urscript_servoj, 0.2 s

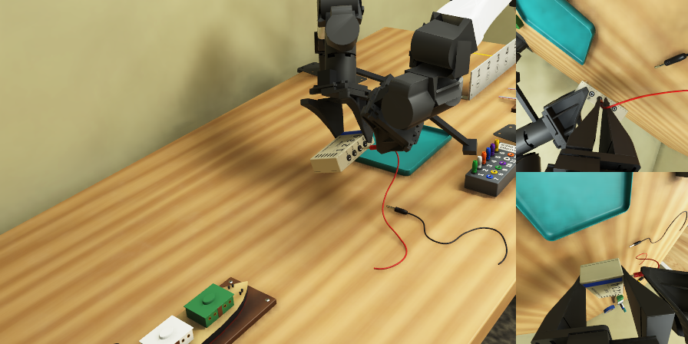R joints 48 37 70 40 93 40, 406 110 81, 40 38 -83, -19 93 32, 60. L joints -1 23 90 63 38 -55, 423 194 96, 5 -78 -62, 85 37 -39, 7. Camera 1193 852 629, -52 -70 -49, -77 63 -8
servoj([0.8320, 0.6373, 1.2257, 0.6947, 1.6156, 0.6963]) # right
rq_move(52) # right
servoj([-0.0153, 0.4021, 1.5771, 1.0959, 0.6685, -0.9666]) # left
rq_move(231) # left

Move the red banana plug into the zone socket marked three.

rq_move(86) # right
servoj([-0.0103, 0.4016, 1.5770, 1.0957, 0.6694, -0.9670]) # left
rq_move(255) # left
